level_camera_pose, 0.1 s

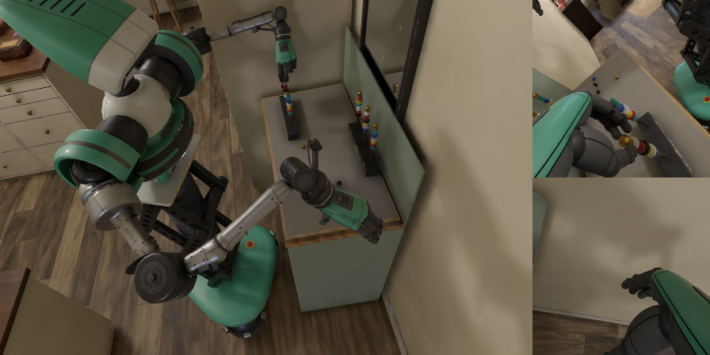R 91 707 391, 0 100 0, 97 0 -23, 96, tips 15 -12 123, 21 106 124, 4 106 125, -13 107 122, -28 104 102. L -49 820 1140, 0 100 -1, -4 1 100, 16, tips 19 -32 124, 25 -64 125, 5 -63 125, -10 -42 57, -22 -42 51. Base. Camera 1865, -11 78 61, 99 14 0
R523677348500600500597500477096t500500500i500500500m500500500r500500500l500500500 L488705535500600499496501600016t500500500i500500500m500500500r500500500l500500500 B500500500

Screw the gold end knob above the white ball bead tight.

L488705535500600499497501600018t497502500i499500500m501501500r500501503l501502506
